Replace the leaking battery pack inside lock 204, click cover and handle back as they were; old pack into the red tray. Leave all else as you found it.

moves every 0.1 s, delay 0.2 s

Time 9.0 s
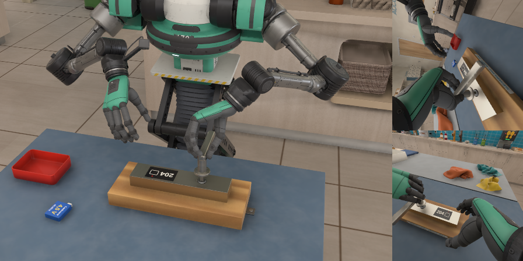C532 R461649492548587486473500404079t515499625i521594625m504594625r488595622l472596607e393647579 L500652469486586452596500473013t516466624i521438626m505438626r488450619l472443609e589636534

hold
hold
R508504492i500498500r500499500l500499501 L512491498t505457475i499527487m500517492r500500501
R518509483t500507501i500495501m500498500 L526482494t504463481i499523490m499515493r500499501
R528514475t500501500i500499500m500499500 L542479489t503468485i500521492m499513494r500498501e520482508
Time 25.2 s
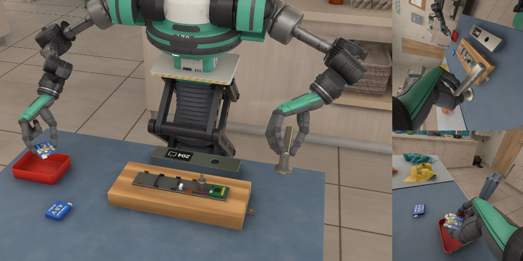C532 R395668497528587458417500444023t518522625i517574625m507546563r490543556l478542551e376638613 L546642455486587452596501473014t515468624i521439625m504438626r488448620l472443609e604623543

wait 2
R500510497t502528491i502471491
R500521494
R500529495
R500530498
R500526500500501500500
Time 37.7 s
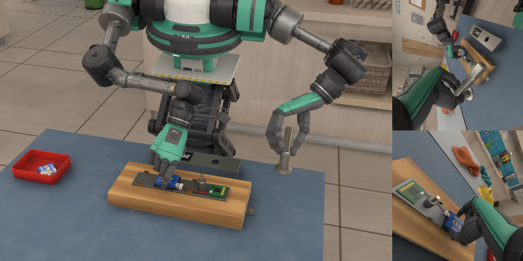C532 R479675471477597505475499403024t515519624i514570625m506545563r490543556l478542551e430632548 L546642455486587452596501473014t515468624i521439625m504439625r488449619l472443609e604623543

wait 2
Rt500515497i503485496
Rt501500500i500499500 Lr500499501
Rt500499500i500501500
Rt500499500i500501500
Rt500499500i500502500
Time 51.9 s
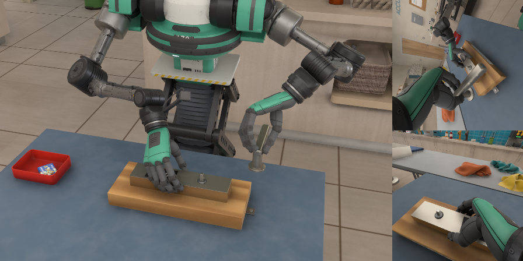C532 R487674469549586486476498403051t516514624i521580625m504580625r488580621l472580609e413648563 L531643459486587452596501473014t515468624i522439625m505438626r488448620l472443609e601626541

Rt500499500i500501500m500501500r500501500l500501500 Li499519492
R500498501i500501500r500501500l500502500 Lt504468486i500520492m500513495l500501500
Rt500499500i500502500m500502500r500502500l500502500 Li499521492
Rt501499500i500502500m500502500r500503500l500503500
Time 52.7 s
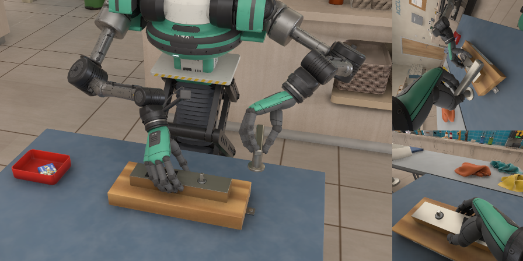C532 R488673469549586486475498403060t516510624i521585626m504584625r487585622l472585610e414648563 L531643459486587452596501473013t517467624i519438626m504439626r488450619l472444609e601626541

R499498501i500499500m501500500r501500500l500502499
R497485503t500501500i500497500m500497500r500497500
R493471505r500498500l500501500 L497499501
R487460511l500498501 L485500504501500500500
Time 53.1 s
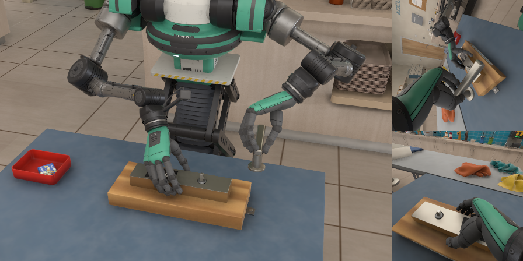C532 R487673469549586486475498403076t515502624i521593626m504593625r488593622l473591608e413648563 L531643459486587452596501473014t516467624i522438626m504438626r488449620l472444609e601626541

R479458518l500499500 L470502509501499499500
R469465527501501500500l500501500e470491513 L456504513
R461477533e464494522 L449505515501498499500
R458485536502502500500l500501500e462496529 L450508514
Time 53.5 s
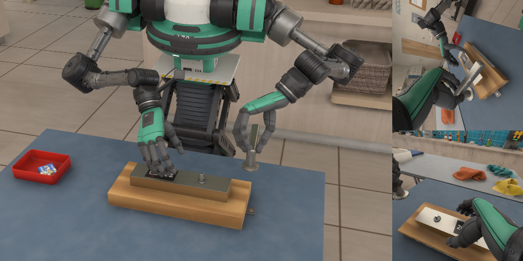C532 R483659473549586486475498403073t515503624i521591626m504590625r488591622l473591609e408645563 L526643461486587453596501474014t516467624i522438626m504438626r488449620l472444609e599627539

R460489535e465496531 L456512512
R467490529 L467515510t500469487m501513494
R476493522501500501500 L477516508
R487496512 L488510504
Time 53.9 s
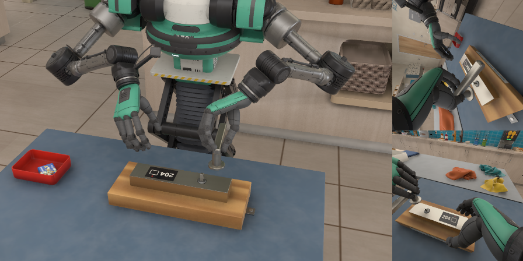C532 R467651487549586485472499404073t515503624i521591626m504590625r488591622l473593608e394643574 L506647466488588453597500476014t516467624i522438626m504438626r488449620l472444609e592632534

L496504501500500500500
hold
hold
hold
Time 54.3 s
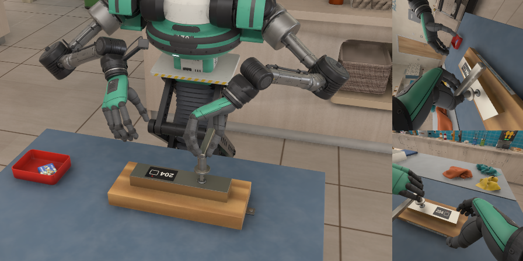C532 R460649493548587486472500404073t515503624i521591626m504590625r488591622l473593608e388642580 L500651468488587453597500476014t515468624i522439626m505438626r488448620l472444609e589635533

hold
L501502500501500502500
L501506500503501503500
L501508500
L500507500
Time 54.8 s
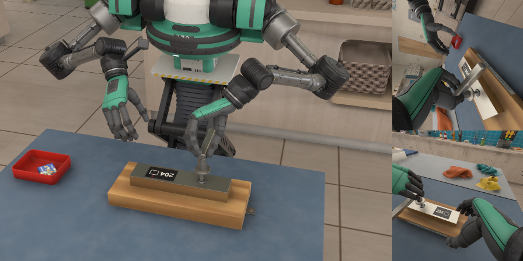C532 R460649493548587486472500404073t515503624i521591626m504590625r488591622l473593608e388642580 L500652468488588453597501476014t515468624i522439626m505438626r488448620l472444609e589635534

L500506501
L500506501t502468486r500501500
hold
hold
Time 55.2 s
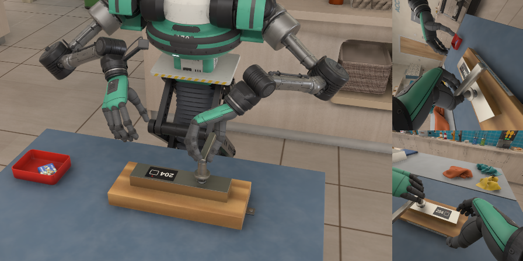C532 R460649493548587486472500404073t515503624i521591626m504590625r488591622l473593608e388642580 L500655468485588456597503475014t515468624i522439626m505438626r488448620l472444609e589636534

hold
hold
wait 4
L500503501
L500507501
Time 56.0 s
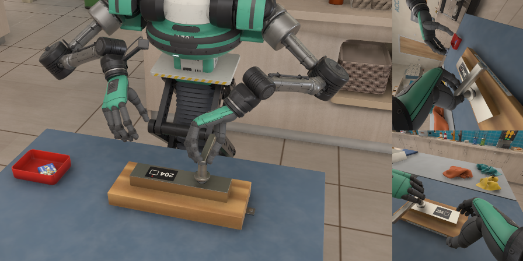C532 R460649493548587486472500404073t515503624i521591626m504590625r488591622l473593608e388642580 L500656468486588455597503475014t515468624i522439626m505438626r488449620l472444609e590636535

L500510501
L500510500
L500509500
L501511500
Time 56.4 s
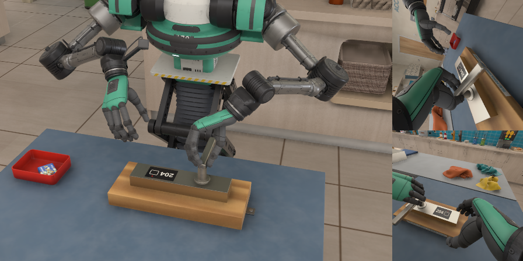C532 R460649493548587486472500404073t515503624i521591626m504590625r488591622l473593608e388642580 L500659468486588455597503475014t515468624i522439626m505438626r488449620l472444609e590637535

L501514500t503468486
L501517500
L501517500t504466485i498518493m500512495
hold
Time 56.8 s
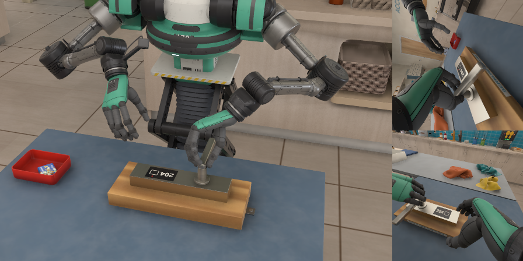C532 R460649493548587486472500404073t515503624i521591626m504590625r488591622l473593608e388642580 L500659468485587454597504475014t515468624i522440625m505439626r488449620l472444609e590637536

hold
L500510500
L500504500
L500499500
L500495500
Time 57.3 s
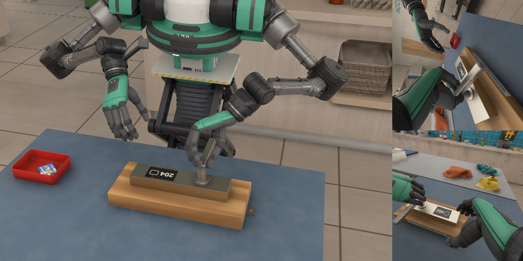C532 R460649493548587486472500404073t515503624i521591626m504590625r488591622l473593608e388642580 L500659468485587453597504475014t514468624i520439626m504438626r487449620l472444609e590637536

L500494500
hold
hold
Lt501483494i500510496m500506497
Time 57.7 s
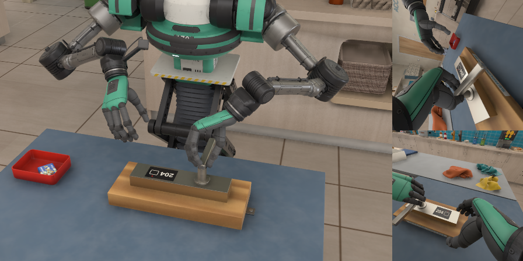C532 R460650493548587486472500404073t515503624i521591626m504590625r488591622l473593608e388642580 L500659468486589456597503475014t515468624i520439626m504438626r488449620l472444609e590637535

Lt499500500i500501500m500501500
Lt500501500i500499500m500499500r500499500l500499500
L500497501t499501500i499499500m500499500r500497500l500498500
Lt500501499i500498499m500498499r500496500l500497500
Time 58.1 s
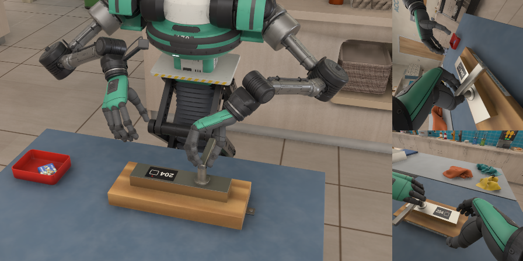C532 R460649493548587486472500404073t515503624i521591626m504590625r488591622l473593608e388642580 L500658468485588455597503475017t515469625i521438626m504437627r488449620l472444609e589637535

Lt500502500i500497500m500497500r500496500l500496500
Lt500507500i500493500m500493500r500487501l499488500
Lt500511500i500489500m500489499r500480501l500485500
Lt500513500i500488500m500488499r500484501l499486501
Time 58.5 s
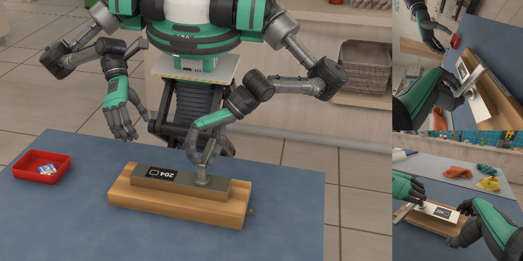C532 R460649493548587486472500404073t515503624i521591626m504590625r488591622l473593608e388642580 L500658468485588455597503475022t515472624i521435626m504434626r488444620l472439609e590637535

Lt500508500r500487501l501489500
Lm500497500l501493500
hold
hold
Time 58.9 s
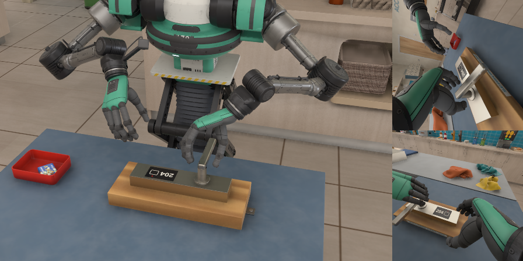C532 R460649493548587486472500404073t515503624i521591626m504590625r488591622l473593608e388642580 L500658468486588455597503475047t515484625i521422626m504421625r488424622l472422610e590637535

hold
R498497504 L500492500
R495491511 L500480500
R492486516 L504466502
R491484518 L510457505
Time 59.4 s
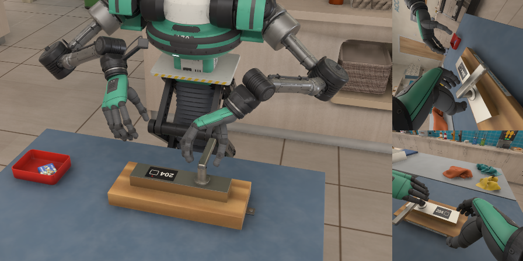C532 R460649494548587486472500404073t515503624i521591626m504590625r488591622l473593608e388642580 L500656468486588456597503475048t515485625i521422626m504422625r488421622l473419610e590637535

R492485518 L518455508
R493486517 L525459511
R494490513 L526467511
L522475509
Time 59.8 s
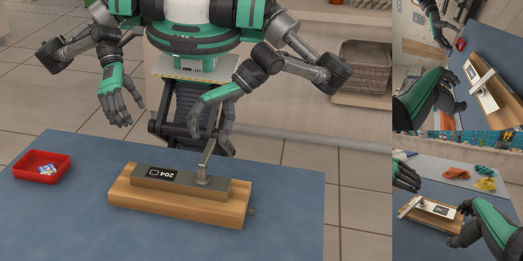C532 R456643501548587486472500404073t515503624i521591626m504590625r488591622l473593608e384639584 L505639470486588455597503475048t515485625i521422626m504422625r488421622l473419610e591631533

R499499501 L514484506
hold
hold
hold
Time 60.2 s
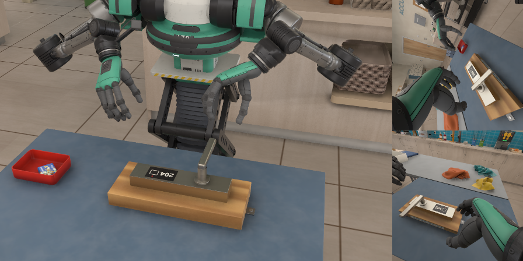C532 R455641503548587486472500404073t515503624i521591626m504590625r488591622l473593608e382638586 L513630474485588455597503475048t515485625i521422626m504422625r488421622l473419610e597626536

hold
hold
hold
hold
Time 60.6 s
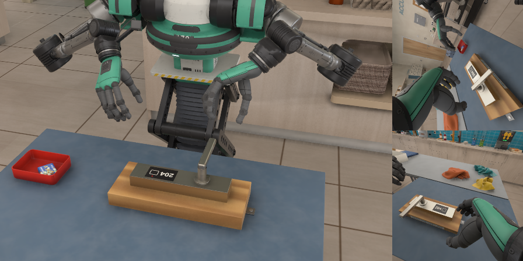C532 R455641503548587486472500404073t515503624i521591626m504590625r488591622l473593608e382638586 L513630474486588455597503475048t515485625i521422626m504422625r488421622l473419610e597626536

hold
hold
hold
hold
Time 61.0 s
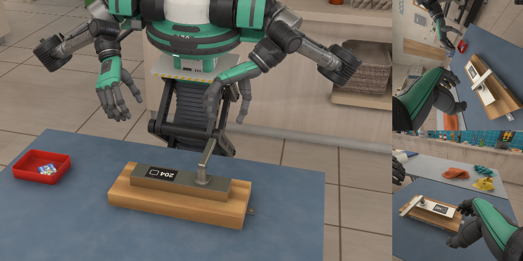C532 R455641503548587486472500404073t515503624i521591626m504590625r488591622l473593608e382638586 L513630474486588455597503475048t515485625i521422626m504422625r488421622l473419610e597626536

done
